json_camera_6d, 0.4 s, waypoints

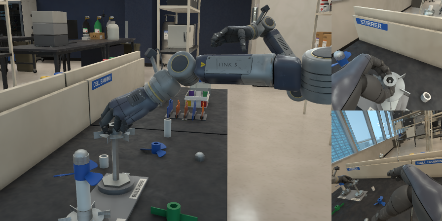R 242 -253 1236, -34 70 -62, -93 -33 14, 96, tips 15 -12 123, 21 106 124, 4 106 125, -13 107 122, -28 104 102. L -130 41 837, -37 66 66, 81 -12 57, 23, tips 15 -28 124, 24 -66 125, 6 -66 125, -10 -43 56, -22 -42 51. Base. Camera 438, 1 -97 -26
{"right": {"position": [0.242, -0.253, 1.236], "rotation": [0.107, -0.628, -0.771, -0.934, -0.330, 0.139], "gripper": 0.096, "thumb": [0.015, -0.012, 0.123], "index": [0.021, 0.106, 0.124], "middle": [0.004, 0.106, 0.125], "ring": [-0.013, 0.107, 0.122], "little": [-0.028, 0.104, 0.102]}, "left": {"position": [-0.130, 0.041, 0.837], "rotation": [-0.455, -0.744, 0.488, 0.811, -0.120, 0.573], "gripper": 0.023, "thumb": [0.015, -0.028, 0.124], "index": [0.024, -0.066, 0.125], "middle": [0.006, -0.066, 0.125], "ring": [-0.010, -0.043, 0.056], "little": [-0.022, -0.042, 0.051]}, "base": [0.000, 0.000, 0.000]}

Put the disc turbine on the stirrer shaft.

{"right": {"position": [0.242, -0.253, 1.236], "rotation": [0.108, -0.629, -0.770, -0.933, -0.331, 0.139], "gripper": 0.096, "thumb": [0.015, -0.012, 0.123], "index": [0.021, 0.106, 0.124], "middle": [0.004, 0.106, 0.125], "ring": [-0.013, 0.107, 0.122], "little": [-0.028, 0.104, 0.102]}, "left": {"position": [-0.130, 0.080, 0.847], "rotation": [-0.455, -0.745, 0.488, 0.811, -0.120, 0.573], "gripper": 0.008, "thumb": [0.018, -0.052, 0.116], "index": [0.022, -0.052, 0.120], "middle": [0.006, -0.055, 0.121], "ring": [-0.010, -0.041, 0.057], "little": [-0.021, -0.040, 0.052]}, "base": [0.000, 0.000, 0.000]}
